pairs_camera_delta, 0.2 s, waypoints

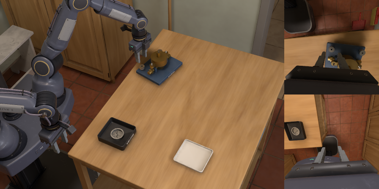R -293 180 1440, 6 67 74, -46 68 -57, 40. L -4 -179 1922, 6 67 74, 63 -60 50, 40. Base. Camera 1408, -6 -67 -74

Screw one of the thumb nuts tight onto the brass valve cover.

L: position x=+0 y=+13 z=+15 | base forward=+0 left=+0 turn_left=+0.0
